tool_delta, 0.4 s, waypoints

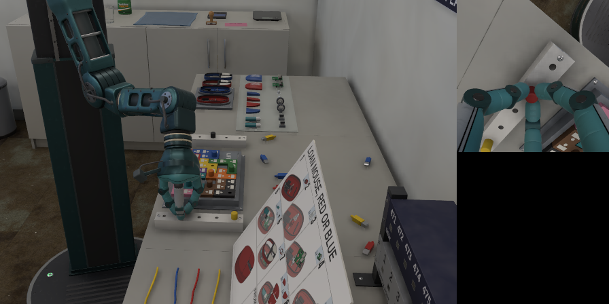R -105 644 922, 0 100 0, -6 0 100, 10, tips 0 -14 152, 10 6 153, -13 7 152. Base. Camera 687, 0 47 88, 100 0 0

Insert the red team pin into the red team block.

R500500487500500500490t500508496i490494494m510493494 B500500500
